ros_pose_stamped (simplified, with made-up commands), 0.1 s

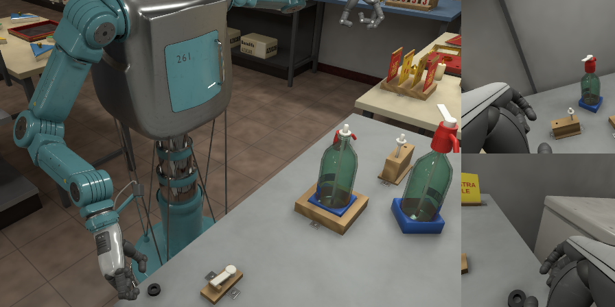R 405 -445 37, 38 30 -88, 63 -77 0, 24, tips 17 20 106, 16 74 108, 6 44 75. L 420 372 375, 11 -40 -91, -97 -26 0, 24, tips 16 -20 106, 17 -74 107, 6 -44 75. Base. Camera 873 -697 690, -55 62 -56, 75 66 -1
right_pose: {position: {x: 0.4055, y: -0.4448, z: 0.0367}, orientation: {x: -0.912, y: -0.326, z: -0.235, w: 0.082}}
right_gripper: {position: 0.0239}
right_thumb: {thumb_x: 0.0167, thumb_y: 0.0198, thumb_z: 0.1064}
right_index: {index_x: 0.0164, index_y: 0.0738, index_z: 0.1079}
right_middle: {middle_x: 0.0061, middle_y: 0.0436, middle_z: 0.0747}
left_pose: {position: {x: 0.4199, y: 0.3717, z: 0.3751}, orientation: {x: 0.776, y: -0.594, z: 0.170, w: 0.129}}
left_gripper: {position: 0.0237}
left_thumb: {thumb_x: 0.0163, thumb_y: -0.0199, thumb_z: 0.1064}
left_index: {index_x: 0.0166, index_y: -0.0736, index_z: 0.1072}
left_middle: {middle_x: 0.0063, middle_y: -0.0435, middle_z: 0.0746}
base: {forward: 0.0000, left: 0.0000, turn_left: 0.000}

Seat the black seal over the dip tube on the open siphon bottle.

right_pose: {position: {x: 0.4085, y: -0.4380, z: 0.0281}, orientation: {x: -0.912, y: -0.325, z: -0.235, w: 0.082}}
right_thumb: {thumb_x: 0.0169, thumb_y: 0.0196, thumb_z: 0.1063}
right_index: {index_x: 0.0164, index_y: 0.0740, index_z: 0.1079}
right_middle: {middle_x: 0.0060, middle_y: 0.0431, middle_z: 0.0739}
left_pose: {position: {x: 0.4198, y: 0.3718, z: 0.3751}, orientation: {x: 0.776, y: -0.594, z: 0.170, w: 0.129}}
left_thumb: {thumb_x: 0.0170, thumb_y: -0.0202, thumb_z: 0.1062}
left_index: {index_x: 0.0165, index_y: -0.0744, index_z: 0.1070}
left_middle: {middle_x: 0.0063, middle_y: -0.0436, middle_z: 0.0747}
base: {forward: 0.0000, left: -0.0001, turn_left: 0.000}
